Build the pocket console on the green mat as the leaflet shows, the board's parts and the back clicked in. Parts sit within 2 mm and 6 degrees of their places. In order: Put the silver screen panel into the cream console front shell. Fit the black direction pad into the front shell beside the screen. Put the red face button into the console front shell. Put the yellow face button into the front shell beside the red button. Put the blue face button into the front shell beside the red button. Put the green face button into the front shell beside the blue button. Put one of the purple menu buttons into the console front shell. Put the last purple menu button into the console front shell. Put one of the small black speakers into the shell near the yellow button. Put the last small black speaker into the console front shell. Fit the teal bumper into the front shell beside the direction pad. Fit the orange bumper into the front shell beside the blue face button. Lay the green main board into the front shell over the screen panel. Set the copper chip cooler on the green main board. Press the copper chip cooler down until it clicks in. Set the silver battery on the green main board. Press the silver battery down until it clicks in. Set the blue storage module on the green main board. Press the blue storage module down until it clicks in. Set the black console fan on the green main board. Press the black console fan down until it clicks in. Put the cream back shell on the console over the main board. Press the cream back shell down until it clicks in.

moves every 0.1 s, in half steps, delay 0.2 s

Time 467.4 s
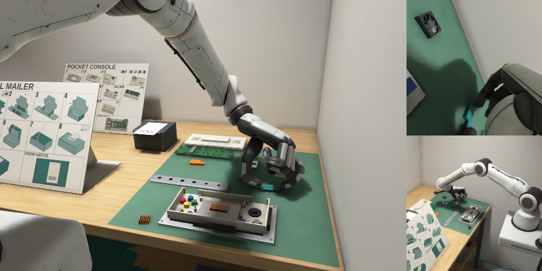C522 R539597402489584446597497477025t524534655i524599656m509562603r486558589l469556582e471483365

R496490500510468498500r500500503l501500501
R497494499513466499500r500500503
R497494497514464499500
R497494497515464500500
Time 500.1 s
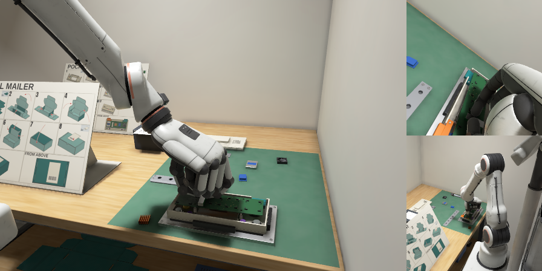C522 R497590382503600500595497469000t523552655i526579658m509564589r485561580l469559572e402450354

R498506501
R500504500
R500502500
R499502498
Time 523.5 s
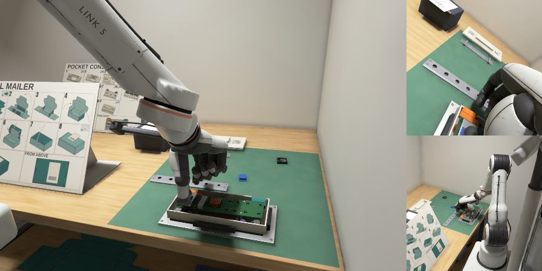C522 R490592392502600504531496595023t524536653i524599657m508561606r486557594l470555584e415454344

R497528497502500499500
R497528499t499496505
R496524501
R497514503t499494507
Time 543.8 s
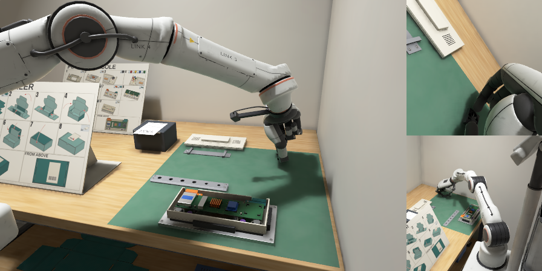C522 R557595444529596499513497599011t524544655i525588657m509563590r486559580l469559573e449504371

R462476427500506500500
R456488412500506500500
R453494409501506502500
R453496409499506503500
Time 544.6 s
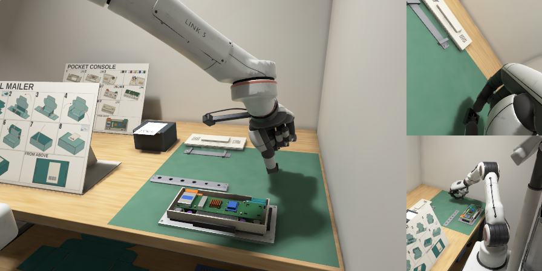C522 R540588409530595498522496598011t524544655i525588657m509565589r486561579l469559572e435471354

R454496411499506503500
R455496413497506503500
R456496410497506503500
R459502417499506503500
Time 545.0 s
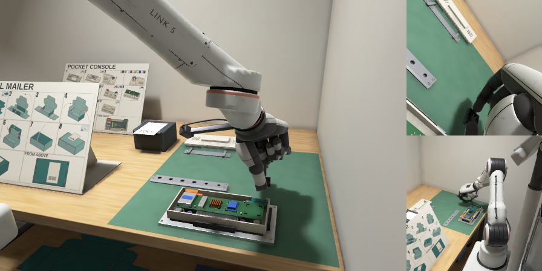C522 R532587392530595496526496597011t524544655i525588657m509565589r486561579l469559572e429465348

R465510432498506501500
R478516455
R491516482
R497512497
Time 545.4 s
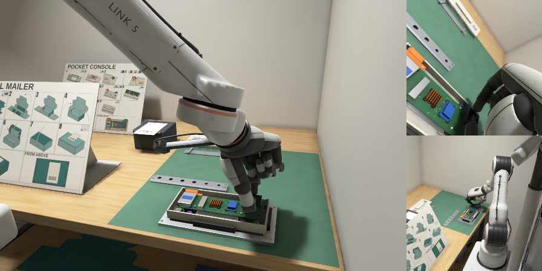C522 R524588375529595495530496595011t524544655i525588657m509564589r486561579l469559572e423459341

hold
hold
hold
hold
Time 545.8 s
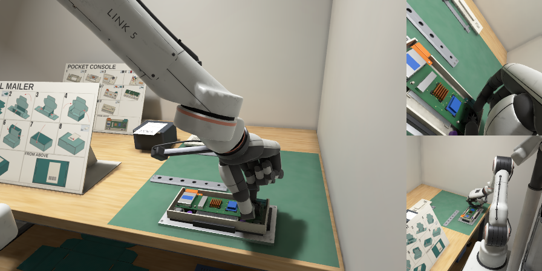C522 R523591374529596494530497595011t524544655i525588657m509564589r486561579l469559572e424460340

R498500501
R497500503
hold
hold
hold
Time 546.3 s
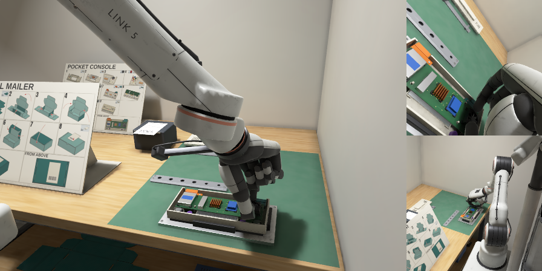C522 R523591374529596494530497595011t524544655i525588657m509564589r486561579l469559572e424460340

R497498499501502502500
R499498498501504502500
R500500500
R498502501
hold
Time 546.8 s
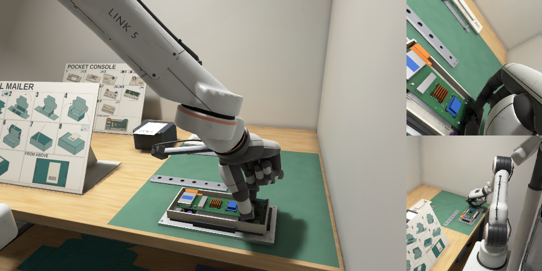C522 R523591374528596494531497595011t524544655i525588657m509564589r486561579l469559572e424460340

R497502499
hold
hold
Rt500504499i501496499
R497498499t500499500i500499500
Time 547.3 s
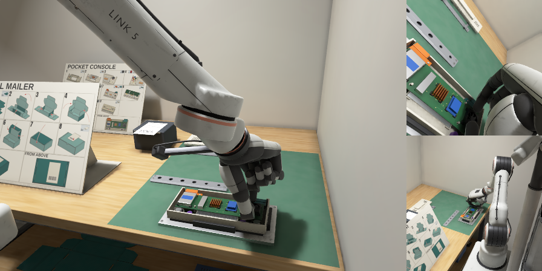C522 R523591374528596494532497595010t525545654i525587656m509564589r486561579l469559572e424460340

R498494501i500501500
R499488503501500502500t500498500i500502500
R507488512506500515500t500497500i499504500m500499502r500499502l500499502
R513494521511500528500t500498500m500499508l500500504
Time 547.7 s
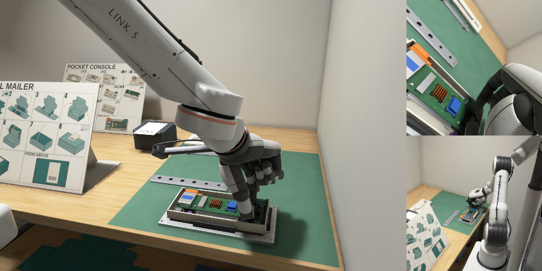C522 R523590374527596494532497595011t524544654i525588657m509564589r486561579l469559572e424459340

R518502523513500533500i500502500m500499508r500497508l500498504
R514506518514500531500m500500509r500498505l501497508
R506506510510500520500m500499507r500496506
R501506502m500499507r500498505l500501504
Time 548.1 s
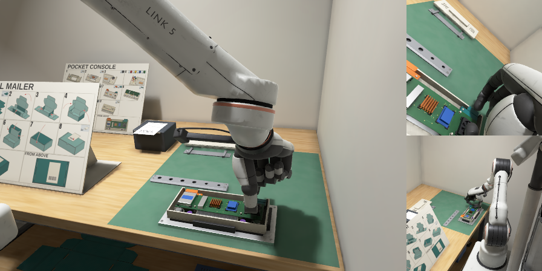C522 R525590379505600503532496595014t524542654i525591657m509563598r486558586l469557578e433467340

R497506499l501500503
R496510495r500500503
R496514495r500501502
R497520497r500501502
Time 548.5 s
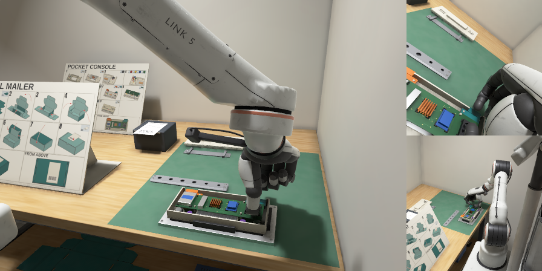C522 R525592379502600504532495595013t524542654i525592657m509562605r486556591l469556583e435469340

R497524497t500498503
R495528498t500497504
R496528500t500495505
R494526502t499494506
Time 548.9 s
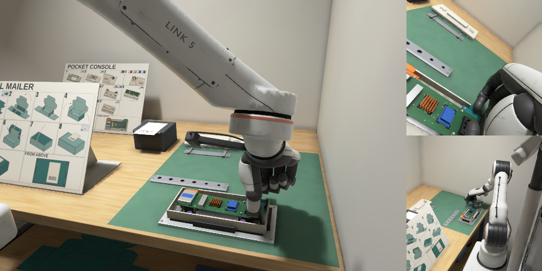C522 R526593378502600504532495594010t525545651i525592657m509562605r486557593l470556584e436470339

R495516504t499493507
R496504506t499492508
R498500505t499491508
R497496503t499491507
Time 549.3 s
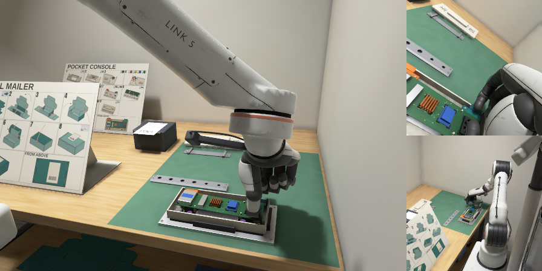C522 R526593378502600504532496595010t525545652i525592657m509562605r486557593l470556584e436470340

R496496501
R498492501
R497486499
R497478499t500497500
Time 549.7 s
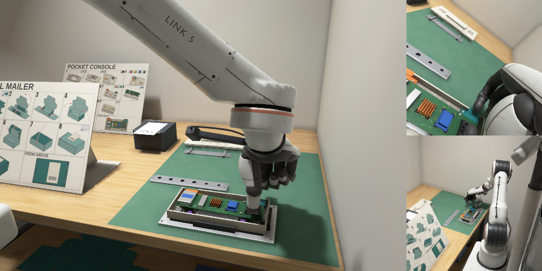C522 R526591379502600504532496595015t524540658i525592657m509562605r486557593l470556584e435469340

Rt501503497
R498492501t501505496
Rl500500501
Rt500503498
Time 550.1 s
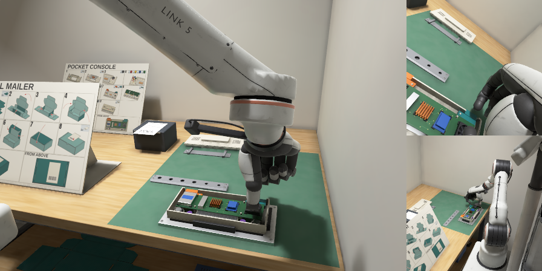C522 R525588379502600504532495595017t524538657i525592657m509562605r486557593l470556584e434468340

R497498503t499498499i499504500m500500501
R494498524t499495499i499505499
R490498551
R486498579i500502500
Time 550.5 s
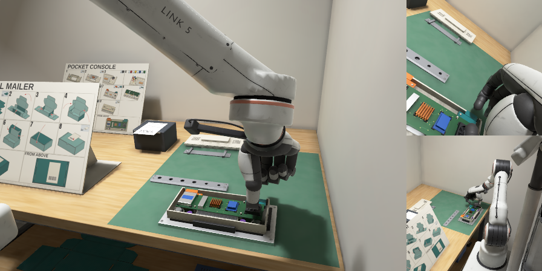C522 R525588381502600505532495594018t524539655i524595657m509562606r486557593l469556585e433467340

R483498593497498499500
R481500598
R482500600
R480498602502498499500
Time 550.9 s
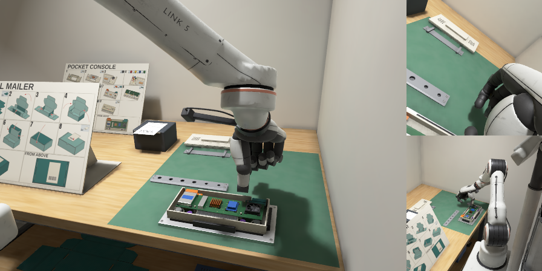C522 R522588398502600503531496595022t523536654i524597656m509562606r486557593l469556585e432467346

R482498600
R482498600
R482498600
R480498601
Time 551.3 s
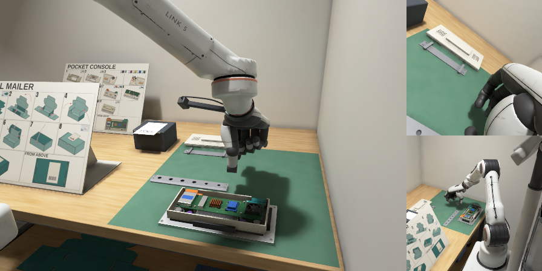C522 R518588423501600503531496595022t524536654i524597657m509562606r486557593l469556585e431469358

R482500600502498499500
R482498600
R482498600
R480498601501500497500
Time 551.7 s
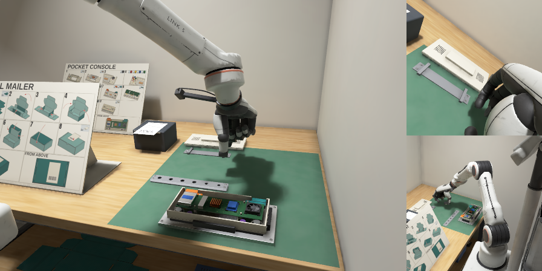C522 R515588443501600503530497595022t524536654i524597657m509562606r486557593l469556585e431472366

R480498602501498497500
R482498600
R483498599
R485498586502500499500
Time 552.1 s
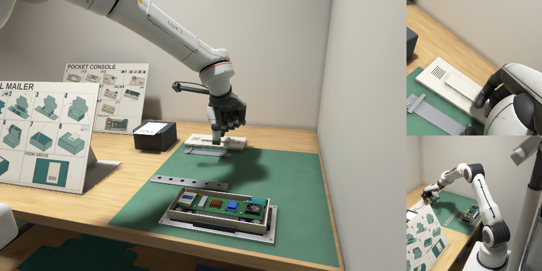C522 R511588466501600503529497596022t524536654i524597657m509562606r486557593l469556585e430477376

R486496568
R493496537
R496498512
hold
